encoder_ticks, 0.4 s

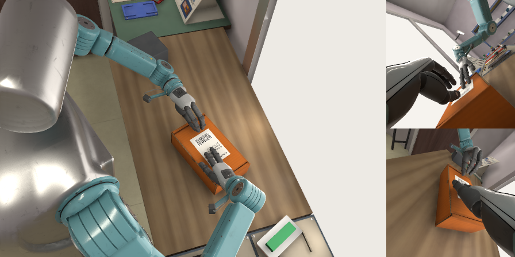R joints 16 34 -22 102 66 -69 -45, 408 -175 841, -2 10 -100, 39 92 8, 31, tips 55 104 74, 27 143 98, 5 157 98. L joints 60 28 -94 65 2 51 49, 457 -1 899, 4 -77 -64, 3 64 -77, 15, tips 16 -31 124, 21 -61 125, 4 -61 125. Torso joints 357. Base. Camera 24 -460 1883, 36 40 -84, 80 -59 6
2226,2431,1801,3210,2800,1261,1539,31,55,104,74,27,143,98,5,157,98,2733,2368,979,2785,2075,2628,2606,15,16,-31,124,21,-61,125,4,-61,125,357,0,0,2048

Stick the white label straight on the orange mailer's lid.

2241,2428,1780,3196,2764,1236,1568,16,55,104,74,26,139,102,1,128,122,2737,2390,979,2789,2072,2646,2611,14,16,-32,124,21,-60,125,4,-61,125,356,0,0,2048
